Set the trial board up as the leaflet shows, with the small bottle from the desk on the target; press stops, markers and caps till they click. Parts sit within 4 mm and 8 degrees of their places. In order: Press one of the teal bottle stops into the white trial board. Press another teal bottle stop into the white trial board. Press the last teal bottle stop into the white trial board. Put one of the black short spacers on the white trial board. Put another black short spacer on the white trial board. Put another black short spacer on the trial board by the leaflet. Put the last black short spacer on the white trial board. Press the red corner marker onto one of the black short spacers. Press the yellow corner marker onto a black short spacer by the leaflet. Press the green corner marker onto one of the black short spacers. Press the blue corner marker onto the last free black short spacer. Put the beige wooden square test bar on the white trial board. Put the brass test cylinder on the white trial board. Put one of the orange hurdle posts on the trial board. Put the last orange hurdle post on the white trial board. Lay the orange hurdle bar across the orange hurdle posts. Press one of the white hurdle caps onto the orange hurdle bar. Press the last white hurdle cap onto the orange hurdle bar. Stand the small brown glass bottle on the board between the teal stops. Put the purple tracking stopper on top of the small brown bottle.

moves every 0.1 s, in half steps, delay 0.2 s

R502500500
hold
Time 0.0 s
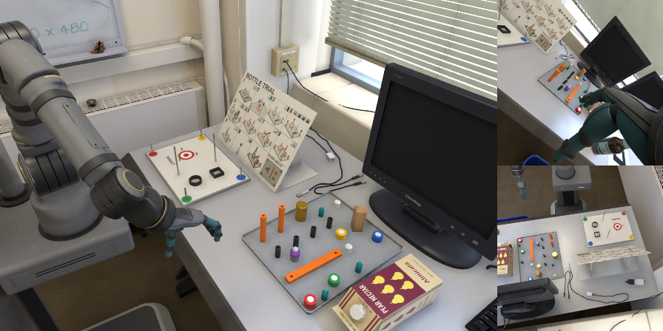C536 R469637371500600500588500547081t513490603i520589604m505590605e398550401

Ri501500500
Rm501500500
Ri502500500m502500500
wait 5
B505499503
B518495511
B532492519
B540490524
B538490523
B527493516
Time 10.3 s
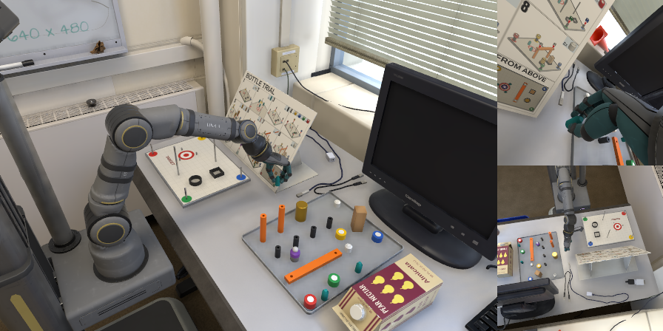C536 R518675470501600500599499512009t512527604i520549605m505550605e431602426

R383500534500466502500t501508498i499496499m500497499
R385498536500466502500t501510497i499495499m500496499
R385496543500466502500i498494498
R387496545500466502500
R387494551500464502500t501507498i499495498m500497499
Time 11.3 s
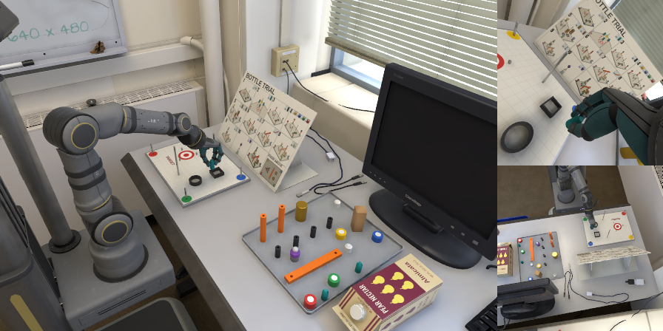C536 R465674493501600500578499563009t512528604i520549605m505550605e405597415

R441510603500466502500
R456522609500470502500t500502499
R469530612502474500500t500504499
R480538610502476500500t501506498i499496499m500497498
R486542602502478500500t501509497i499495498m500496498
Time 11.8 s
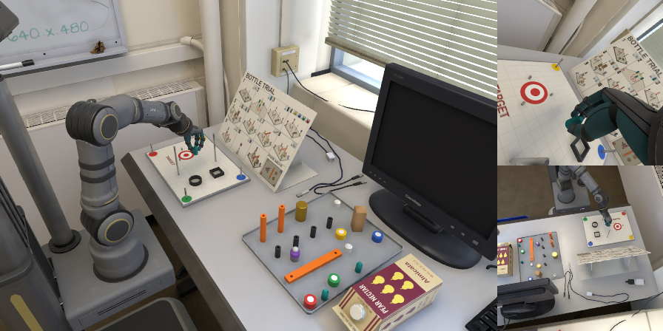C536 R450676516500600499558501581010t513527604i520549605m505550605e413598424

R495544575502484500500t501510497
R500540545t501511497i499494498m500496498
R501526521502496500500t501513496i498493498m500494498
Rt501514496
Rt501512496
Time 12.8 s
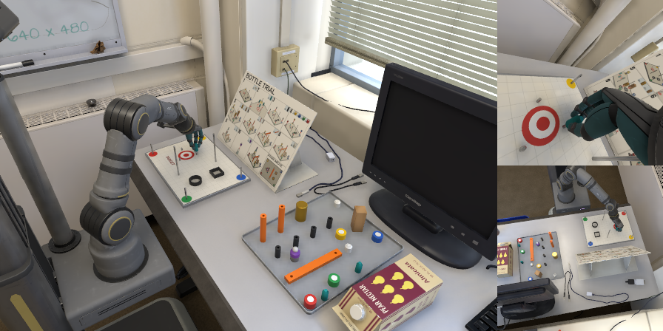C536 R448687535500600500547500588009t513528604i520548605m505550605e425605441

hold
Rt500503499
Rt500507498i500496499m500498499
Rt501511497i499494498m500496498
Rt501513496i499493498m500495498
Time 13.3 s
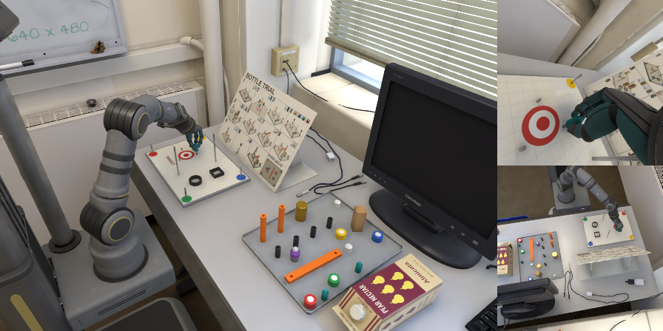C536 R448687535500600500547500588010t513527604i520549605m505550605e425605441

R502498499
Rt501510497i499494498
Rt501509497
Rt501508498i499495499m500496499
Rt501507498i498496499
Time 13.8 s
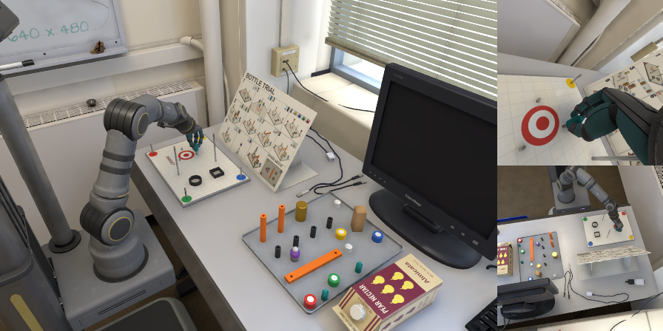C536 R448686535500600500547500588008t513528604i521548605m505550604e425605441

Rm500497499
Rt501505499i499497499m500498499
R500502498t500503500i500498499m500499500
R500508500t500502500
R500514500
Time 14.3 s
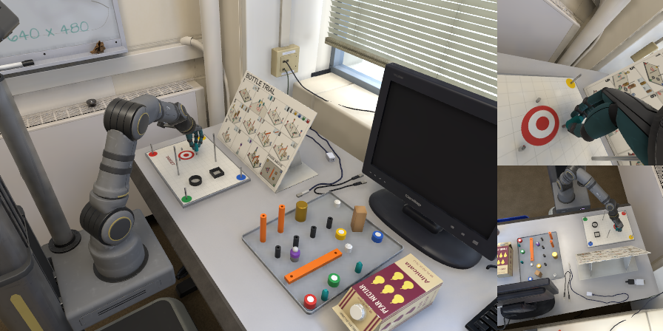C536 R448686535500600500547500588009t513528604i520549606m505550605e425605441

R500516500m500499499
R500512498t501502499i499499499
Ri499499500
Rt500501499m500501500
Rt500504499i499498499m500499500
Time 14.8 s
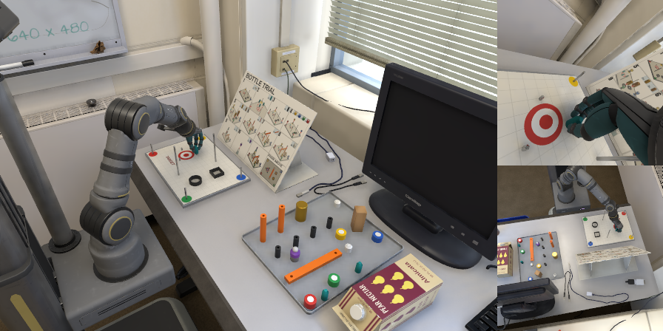C536 R448690535500600500547500588010t513527605i520549605m505550605e425606442

Rt500507498i499496498m500497499
Rt501508498i499495498m500496499
Rt501509497m500496498
Rt501510497m500496498
hold
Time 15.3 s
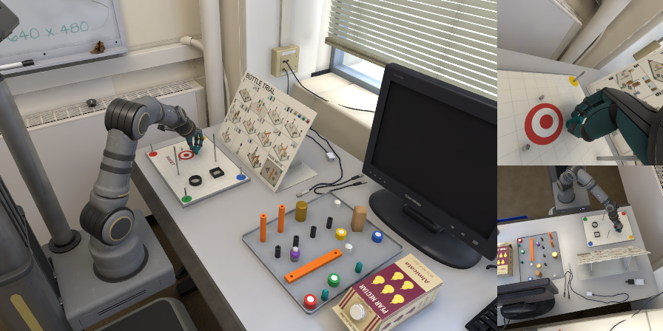C536 R448690535500600500547500588009t513528604i520548605m505550605e425606442

Ri499495498
hold
hold
R502504499t502514495i499492497m500493497
R500508498t502519493i498490497m499491496
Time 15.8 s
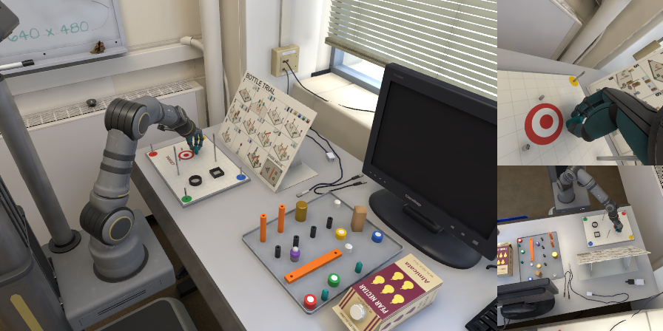C536 R447690535500600500547500588009t513528604i520548605m505550605e425606442

R500514498
R500518498m499490496
R500522498i498490496e506506508
R501526496t502520492i498490496
R503526497t503523490i498488495m500489495
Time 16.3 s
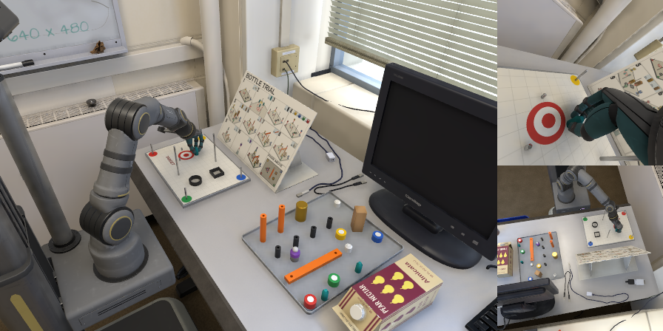C536 R447691535500600500547500589007t513529604i520547605m504549604e425606443

Rt503526488i497487494m500488494
Rt504527487m500487494
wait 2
R502512499
R502504499
R502496499
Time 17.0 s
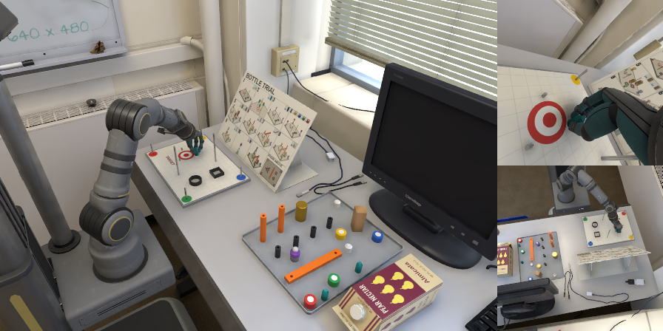C536 R447692535500600501547499589006t513530603i520547605m505550604e426607444

R502488499
hold
R502490499
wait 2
R502494499t501514495i498493497m500493497
R502496499t499500500i500499500m500499500
Rt500499500i500501500m500501500
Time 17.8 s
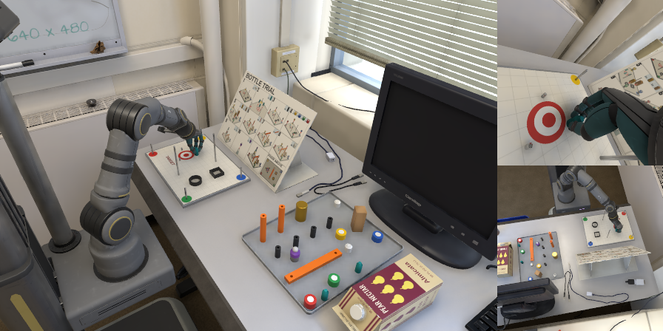C536 R447691535500600500547500589007t513530604i520548605m505550605e426606443

Rt500499500i500501500m500502500
Rt500499499i500502499m500502499
R500500498t500498500i500502500m500503500
Rt500494500i500508500m500506500
Ri500509499m500504500
Ri499506500
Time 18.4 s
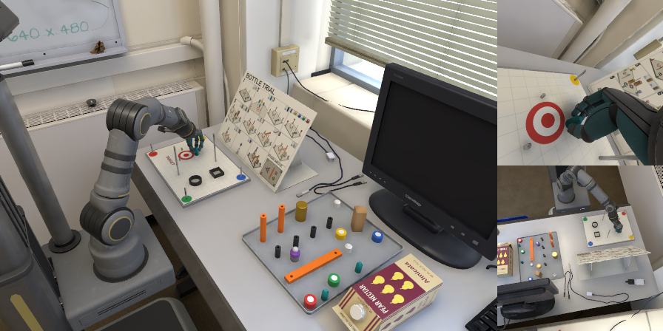C536 R448691535500600500547500588014t513526604i521551605m505554605e426606443

R500496498i500502500
R500474498
R502450492t500497500i500501500m500503500
R504426476500502500500
R507418452500506500500
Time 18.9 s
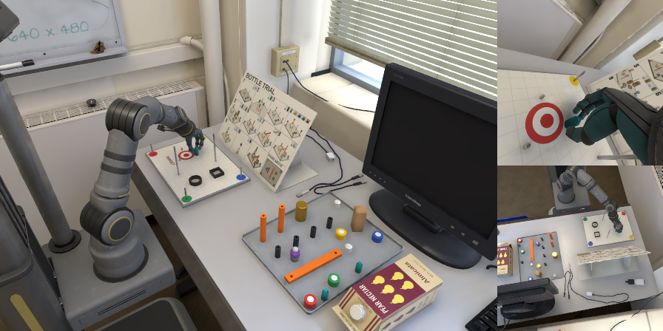C536 R447689535500600500547500588024t513521604i520558605m505557605e426606442

R510428422500512500500
R516444397500516500500
R531462384500520500500
R548474384500522500500
R567482392500524502500
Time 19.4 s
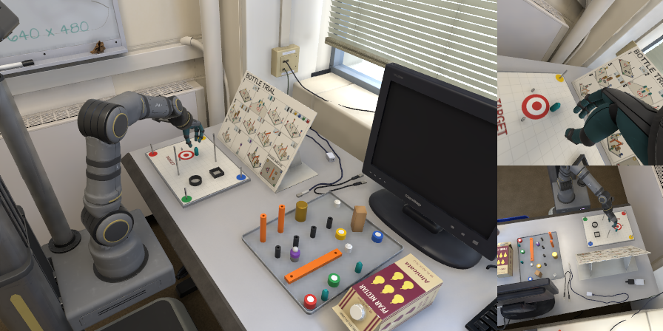C536 R450673519500600500553499584029t513519604i520559605m505560605e417599427

R581488400498524501500
R593490409498524501500
R600492415498524500500
R605492420500524500500
R607492422500524500500
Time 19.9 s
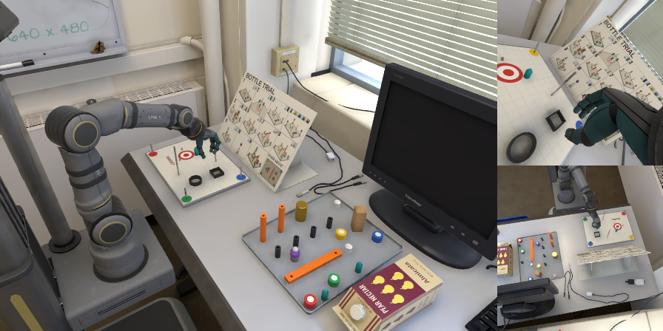C536 R467669495500600500568500573029t513519604i520559605m505560605e405597416

R606492424498522500500
R606490424498522500500
R604492424498524500500
R603492422500524500500
R601492419500524498500
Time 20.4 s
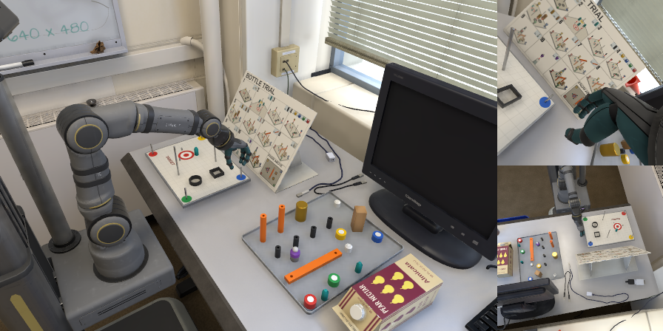C536 R491667477499600500581500559029t513519604i520559605m505560605e410597416

R600492417500524498500
R598492414499524498500
R596494414500522500500
R594500413500522500500
R593504411500524500500
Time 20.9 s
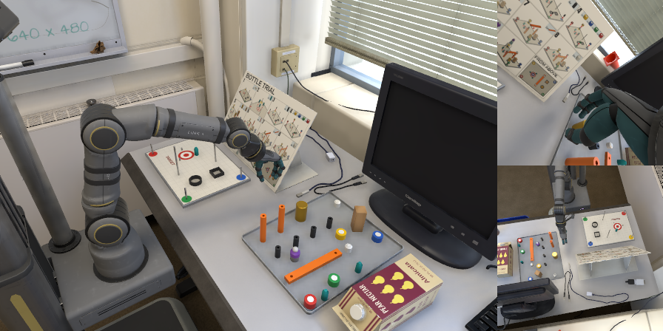C536 R515665458500600500591500542029t513519604i520559605m505560605e420598418

R591510409499524498500
R590514408499524498500
R590522408500524498500
R587528410500522498500
R585534409500522500500
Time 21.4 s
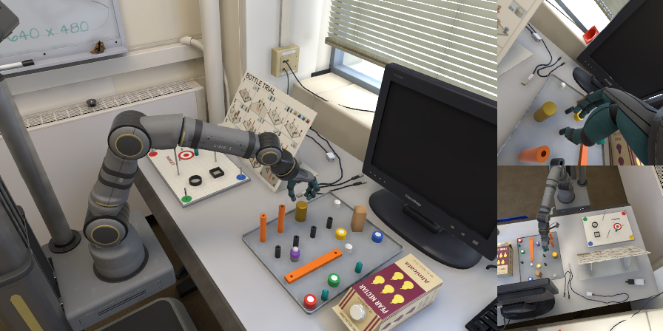C536 R536667437499600500597501525029t513519604i520559605m505560605e434602418

R583538411500522500500
R583540411499522498500
R582542413499522498500
R582540415500522498500
R577540419500522498500
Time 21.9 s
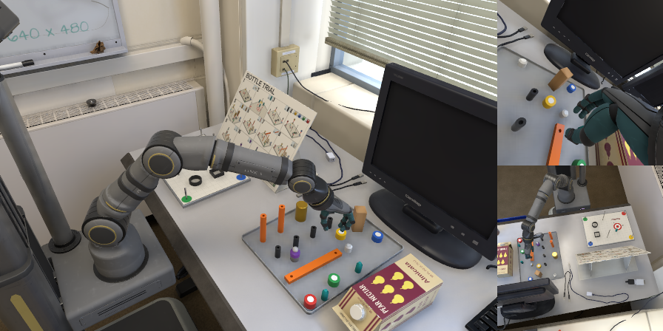C536 R556675415499600500600501507029t513519604i520559605m505560605e452613416

R557540440500516498500
R536538461499510498500
R516526483
hold
R502502500
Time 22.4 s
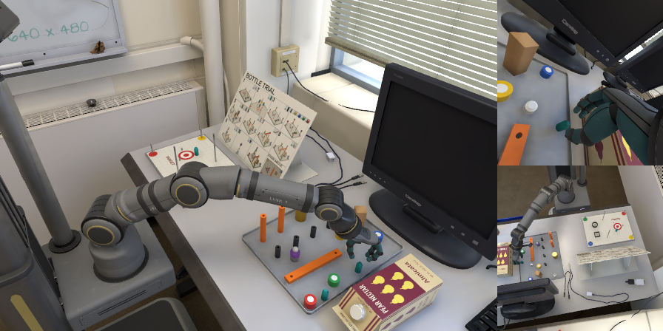C536 R569685400499600500600501494029t513519604i520559605m505560605e466631410

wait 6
R500498502
hold
hold
hold
R497514503
R497530503
R497540503
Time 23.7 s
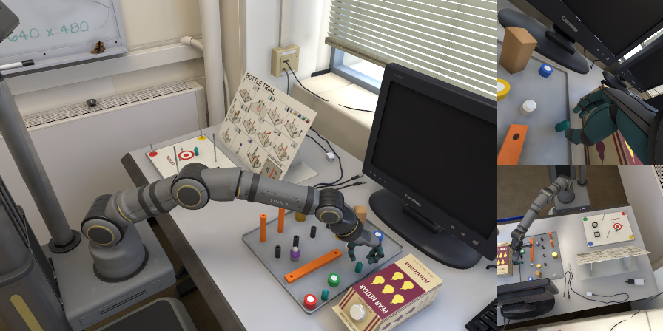C536 R570686400500600500600500493029t513519604i520559605m505560605e466632410

R500538502t500502500i500498500m500498500
R500528502t500507500i500495500m500492500
R500514500t500510500m500490500
R500506500t500503500i500495500m500495500
Rt500503500i500495500m500496500
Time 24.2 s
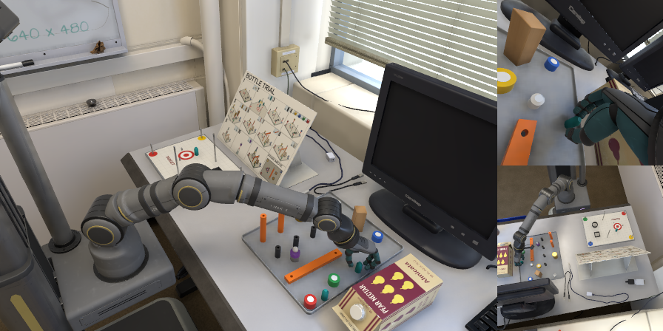C536 R570693401500600500600500493025t513521604i520558605m505558605e467633411

Rt500499500i500499500m501500500
Rt501513496i499494498m500493497
Rt503527489i498488495m499487494
R498496500t502522491i498490496m499488495
R495476503t502517493i499492497m499490495
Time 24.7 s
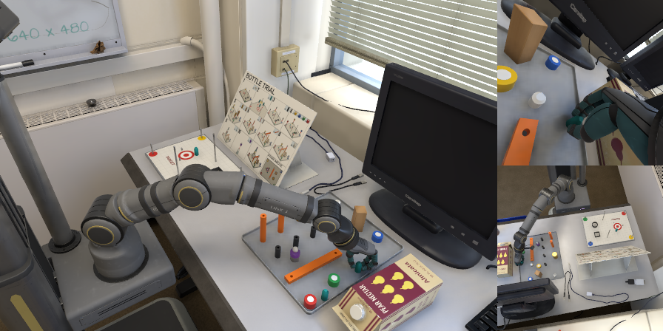C536 R570694401500600500600500493012t513527604i520552605m506551605e467633411

R489454512t502518492i498490496m500488494
R467440533500492500500
R445440557500484500500t501516493i498491497m500489495
R426442577500480500500t500515494i499492497m500490495
R419448584501478502500t500516494m499489495
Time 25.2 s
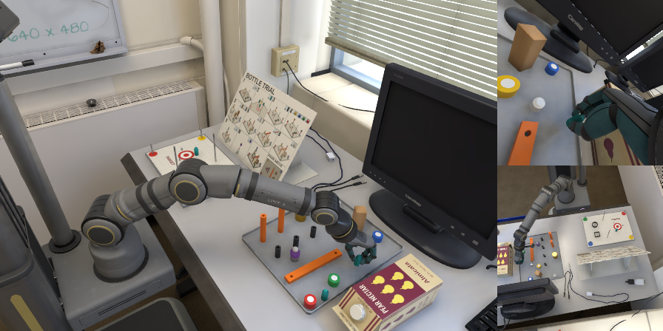C536 R567687403500600500600500495007t514531603i520550604m505550605e464628412

R416450587501478502500t501517493i499491497
R418450585500478502500t501518492m499488494
R418448585500478502500t501519492i498490496m500487494
R418450585500478502500t500517493i498491497m500488495
R416454585501478502500
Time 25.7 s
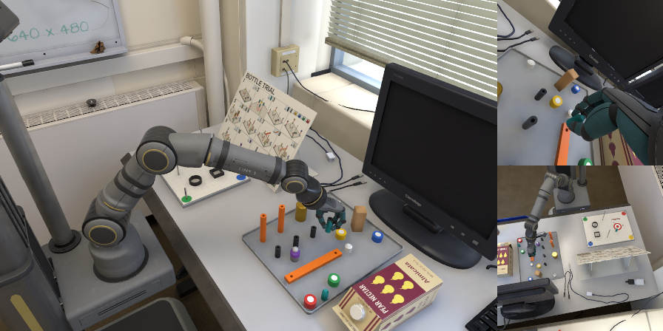C536 R549675422501600500599499512007t513531603i520550604m504550605e447610417

R416462587501478502500t500515494i498492497m500489495
R413470588501478502500t500514495i499493498m501490495
R411480590500476502500t500512496i499494498m501492496
R411488590500476502500t499511496i499495498
R411496590500476502500t499510497i499497499m499493497
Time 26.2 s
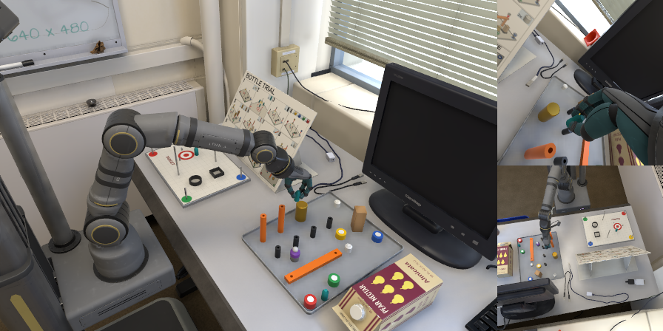C536 R529665442500600500596500529007t513530603i520549605m505549605e430601418

R409502589500476500500t499508497m499494497
R409508588500476500500i499498499
R408510585501478502500t500508498
R408512585501478502500t500510497i499497499m500493497
R408510585501478502500t501515495i499494498m500491495
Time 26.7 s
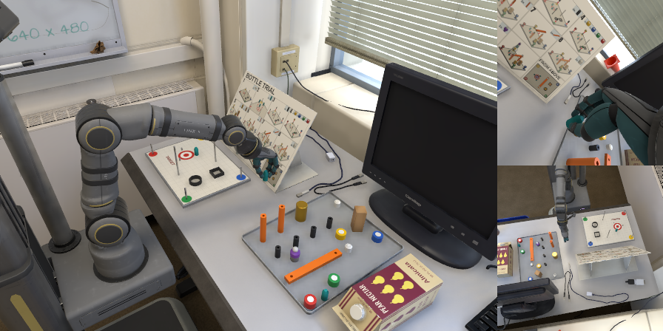C536 R508664463501600500588499547008t512529604i520549605m505550605e417598418

R406506585500476500500t501516494m499490495
R405504582500476502500
R405500582500476500500t501514495
R405498582500476502500
R405496582502476500500
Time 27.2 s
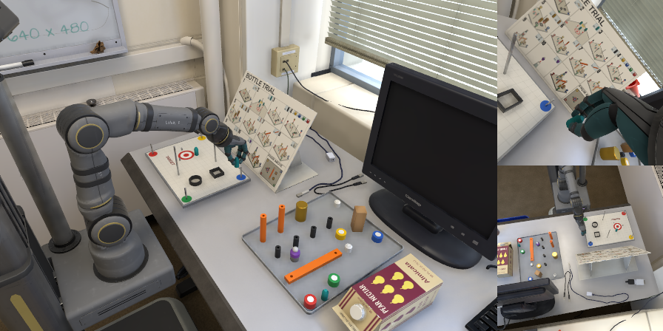C536 R485666483501600500578500563007t512530604i520549604m505550605e409597416

R405500582501476502500
R405504582501478502500t500513496m501491496
R408512583500478502500i499495499
R410520584500478500500
R414528587500476500500t500512496i499496499m500492496
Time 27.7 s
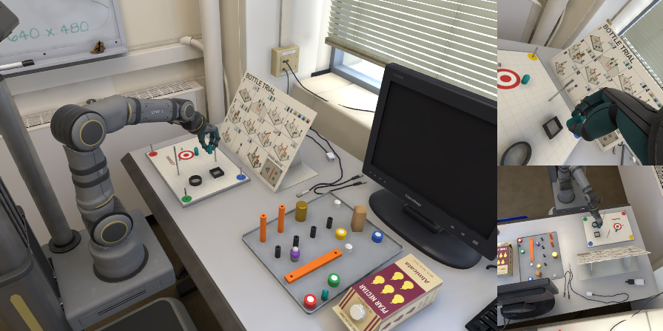C536 R463666503500600500565500576007t512529604i520549604m504549605e408597418

R419534590502476500500t500509497i499497499m499493497
R428542594502478500500t500506498i500499499m499495497
R436546598502480500500t500504499m499496498
R444550598502480500500t500503499i500500499m500496498
R452550591502482500500t500506498i499499500m500494498
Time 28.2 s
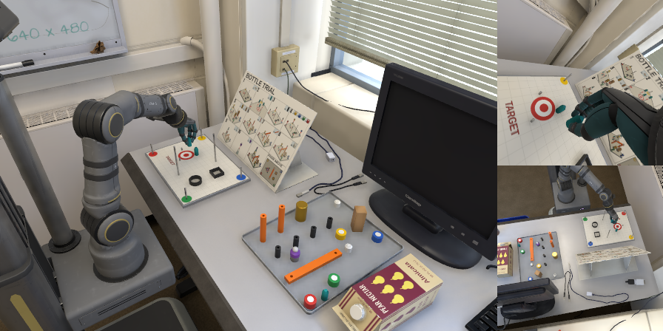C536 R443673524500600499549500587008t512529604i520549605m505550605e416599428

R467550568502486500500t500511497i499497500m500493497
R482544543502490500500t501514495i499495499m500491496
R494528517i499494498
R499512504t500511496i499495498m500492496
Rt500509497i499497499m499493497
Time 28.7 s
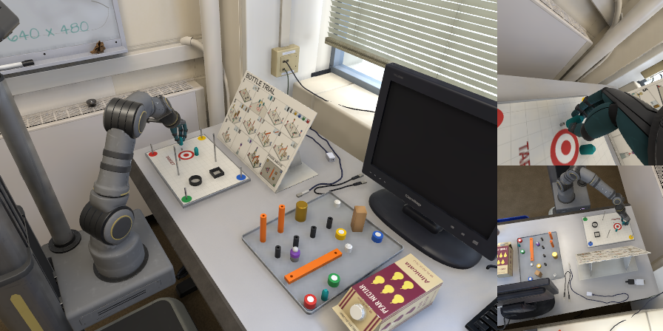C536 R432685543500600500538500593009t512529604i520550605m505550605e423607445

Rt500508497i499498499
Rm499494497
Rm500493497
Rt501511497i500496499m500492497
Rt501515495i499494498m500490495
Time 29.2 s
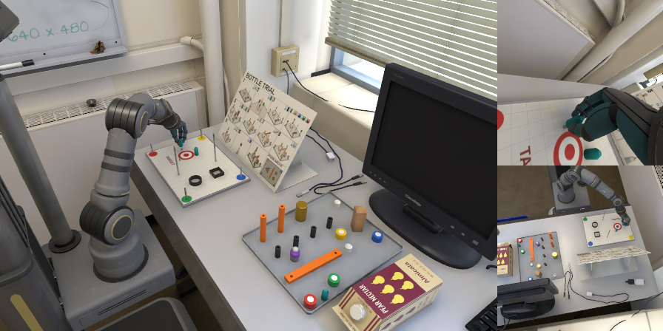C536 R432687543500600500537500593009t512528604i519550605m505550605e423608446

Rt501517494
Rt501515495
Rt501513496i499495499m499491496
Rt501512496i499496499m499492496
Rt501511496
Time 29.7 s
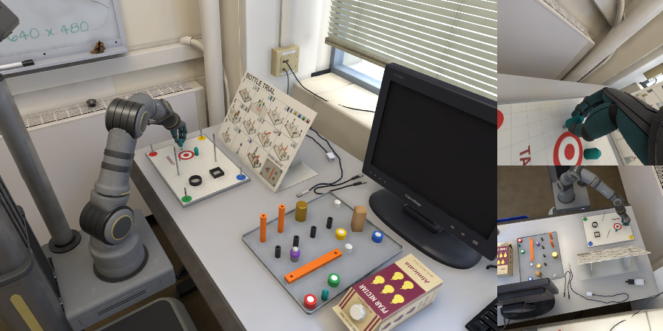C536 R432687543500600500537500593009t512529604i520549605m506550605e423608446

R502498499t500509497i500497499m499493497
Rt500508498i500498499m499494497
hold
Rt500508498
hold
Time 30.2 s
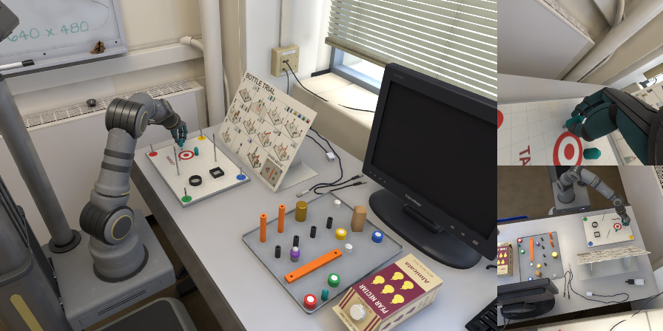C536 R432687543500600500537500593009t512528604i520549605m505550605e423607446

hold
R502504499
R502512499
R502516499
R502514499
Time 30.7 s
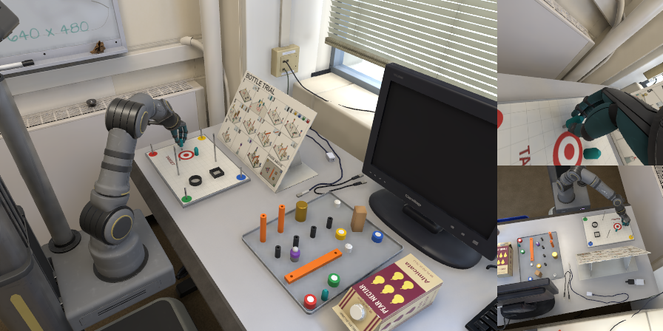C536 R432687543500600500537500593009t512528604i520550605m505550605e423608446

R500508498
hold
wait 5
R502504499t501516494i499495498m500491495
R500508498t503525489i498490496m499486493
R500514498t503528487i498488496m499485492
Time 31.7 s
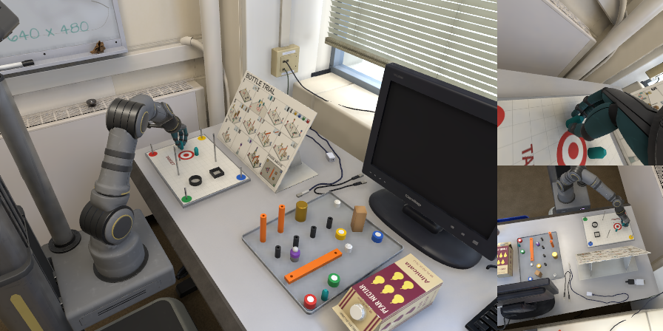C536 R432690543500600500537500593009t512528604i520550605m505549605e423608447

R500518498i498488495m499484491
R500522498m501484491
R500526498t502523489i497490496m501485492
R499526498t502526487i497489496
Rt503527486i497489495m498485493
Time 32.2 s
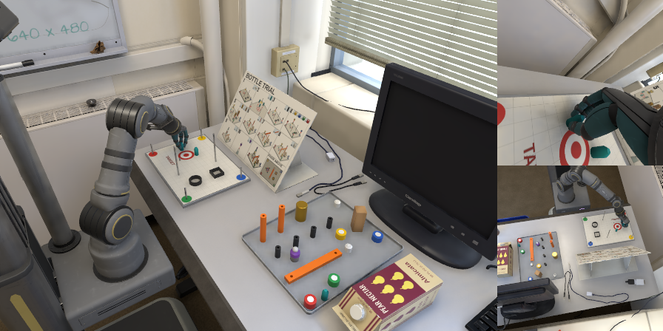C536 R433692543500600501537499593007t513530604i521548604m506550605e423609448

R499524498
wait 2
R500512498
R500504498
R500496498
R500488500
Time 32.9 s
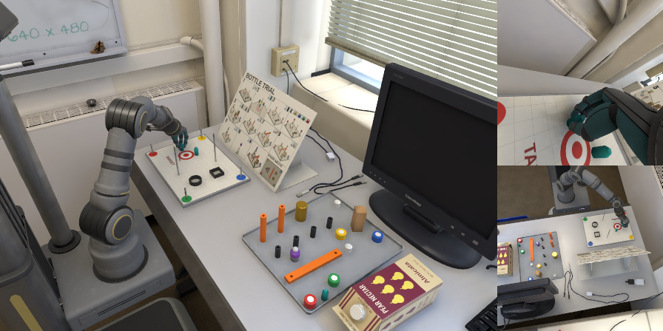C536 R432692543501600501537498593006t513530603i521547604m505550605e423609448

R500488500
Rt503523489i497490496m499485492
Rt504526487i497489495m499484491
hold
Rm500485492
Rt503520492i497492497m501488495
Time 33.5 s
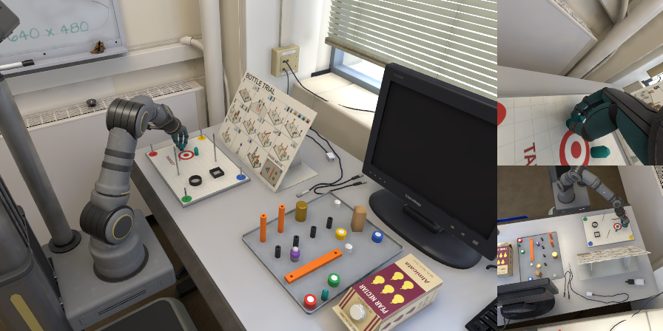C536 R432691543500600500537500593006t513530603i521548604m504550605e423608448

R500494498t501507498i499497499m501496499
R500496500t500499500i500501500m502503501
Rt499499500m500503500
Rt500499500i500502500m500503500
R500500498t500499500i500502500m500503500
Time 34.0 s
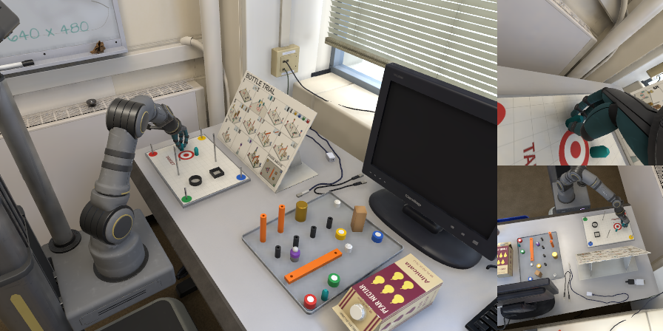C536 R432691543500600500537500593008t513529604i521549605m504549606e423608448

Rt500495499i500506500m500506499
Rt500494500m501505500
Ri499505501
Rt500498501
R502500499m501501500
